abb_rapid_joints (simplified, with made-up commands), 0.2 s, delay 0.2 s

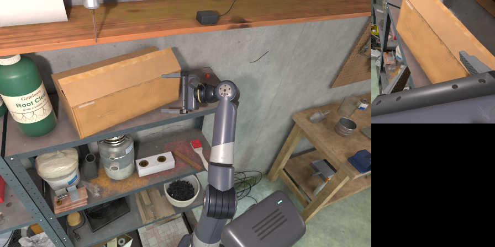R joints 78 6 43 67 92 83, 327 -284 1627, 95 -4 -32, 21 -65 73, 110. Torso joints 578. Camera 115 400 2204, 13 -69 -71, -96 -26 8
MoveAbsJ [78.5,6.1,42.6,66.9,92.0,82.8], v10, fine, tool0;
g_MoveTo 110.0;
Set_torso [577.8];

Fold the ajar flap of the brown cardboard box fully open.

MoveAbsJ [86.0,14.8,34.4,74.6,79.9,115.8], v400, fine, tool0;
